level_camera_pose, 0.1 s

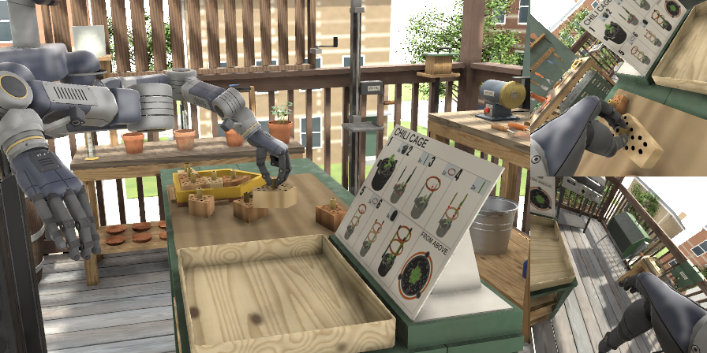R -299 311 792, 3 100 -3, 75 -5 -66, 96, tips 15 -12 123, 21 106 124, 4 106 125, -13 107 122, -28 104 102. L 13 419 1462, 5 100 -1, -96 5 28, 8, tips 16 -34 124, 23 -56 125, 6 -57 125, -10 -40 60, -21 -39 54. Base. Camera 559, -1 27 96, 100 3 0
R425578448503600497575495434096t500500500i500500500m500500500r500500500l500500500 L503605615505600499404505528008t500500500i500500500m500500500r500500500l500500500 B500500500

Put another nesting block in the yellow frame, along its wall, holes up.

L498597629505600499404505527000t500491497i499503499m500505498r500500499l500500499
